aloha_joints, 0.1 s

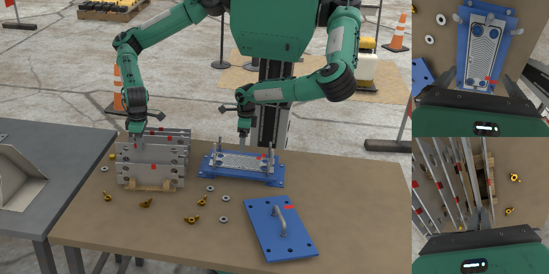R joints 35 56 -54 99 61 -82 -70, 530 -380 1018, 1 0 -100, 96 26 0, 4. L joints 76 6 -123 113 61 -66 36, 322 -32 994, 0 0 -100, -99 -15 0, 110. Torso joints 909. Base. Camera 1679 280 1879, -80 -28 -53, -34 94 1
[1.328, 0.104, -2.141, 1.974, 1.068, -1.153, 0.632, 1.00, 0.619, 0.985, -0.935, 1.732, 1.060, -1.439, -1.221, 0.04, 0.909, 0.000, 0.000, 0.000]

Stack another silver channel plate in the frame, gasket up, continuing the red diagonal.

[1.327, 0.105, -2.141, 1.973, 1.069, -1.152, 0.631, 1.00, 0.655, 0.997, -0.893, 1.780, 1.154, -1.546, -1.117, 0.00, 0.909, 0.000, 0.000, 0.000]
